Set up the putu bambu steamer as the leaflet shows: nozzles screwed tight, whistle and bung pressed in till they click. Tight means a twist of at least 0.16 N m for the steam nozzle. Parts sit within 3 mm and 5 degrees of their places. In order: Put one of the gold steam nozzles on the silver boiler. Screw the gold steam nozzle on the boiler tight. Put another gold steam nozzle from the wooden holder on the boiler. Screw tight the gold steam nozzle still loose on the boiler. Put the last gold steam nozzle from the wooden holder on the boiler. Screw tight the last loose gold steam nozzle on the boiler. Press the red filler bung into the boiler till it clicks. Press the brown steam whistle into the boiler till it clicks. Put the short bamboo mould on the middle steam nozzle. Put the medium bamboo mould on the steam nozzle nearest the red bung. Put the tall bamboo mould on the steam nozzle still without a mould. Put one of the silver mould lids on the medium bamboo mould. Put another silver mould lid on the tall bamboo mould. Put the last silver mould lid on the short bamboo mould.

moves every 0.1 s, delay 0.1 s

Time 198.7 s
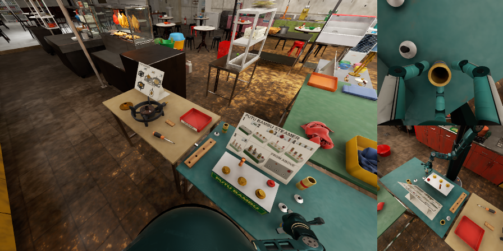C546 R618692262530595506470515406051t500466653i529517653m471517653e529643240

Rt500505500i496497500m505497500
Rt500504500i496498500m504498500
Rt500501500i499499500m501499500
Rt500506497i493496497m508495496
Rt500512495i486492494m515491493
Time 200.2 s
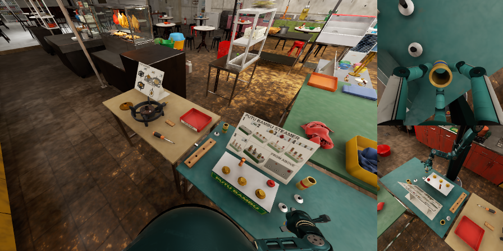C546 R616681264530595506471515406037t500474651i524514652m477514652e529643240

R480457522500494501500
R474464528500493501500
R470471532500492502500
R467478535499490502500
R465483536499489502500
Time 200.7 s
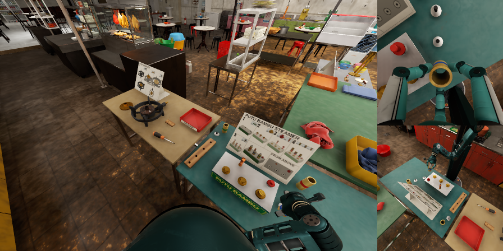C546 R604661277528596509482515403037t500474651i524514652m477514652e529643244

R464487537500488501500
R464489538500488501500
R464491538500488502500
R464494538500487502500
R465498538500487501500
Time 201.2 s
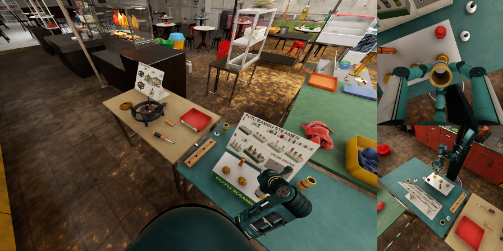C546 R584655298524596514504513401037t500474651i524514652m477514652e525644251

R467502536499488501500
R475509526500491501500
R485513515500494501500
R493510506
hold
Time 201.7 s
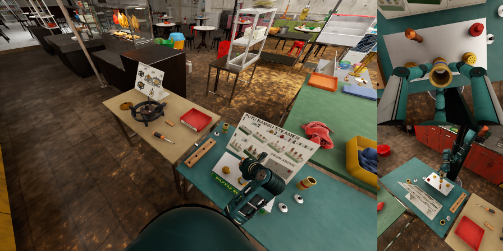C546 R571658312520597516520512403037t500474651i524514652m477514652e521644255

hold
hold
hold
R501504500500500501500
R502508500
R501509500
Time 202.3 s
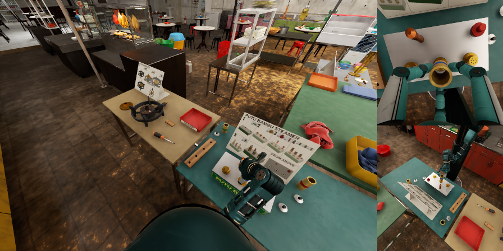C546 R571659312520597516520512403037t500474651i524514652m477514652e520645254

R500508500
R500508500499500500500
R500508500
R500508500t500513495i482491492m519490491
R500509500
